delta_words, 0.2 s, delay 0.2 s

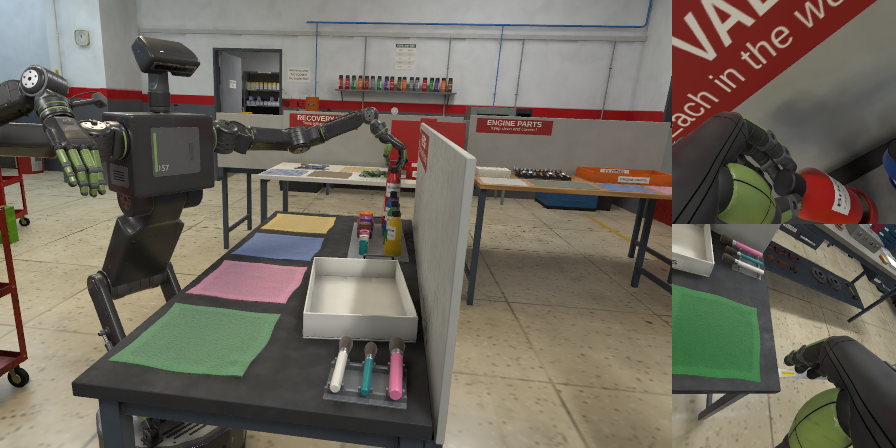R -508 178 917, 0 100 0, 78 0 -62, 96, tips 15 -12 123, 21 106 124, 4 106 125, -13 107 122, -28 104 102. L 235 230 1758, 1 100 -1, -100 1 8, 18, tips 13 -31 124, 21 -64 126, 3 -63 126, -12 -56 122, -28 -58 110. Base. Camera 481, 1 25 97, 100 -4 0

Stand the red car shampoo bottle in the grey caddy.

R left 1 away 1 tipaway 0 L right 1 down 9 tipaway 0 close 15t504477492i498515494m501510496r500499500l500500500 B500500500
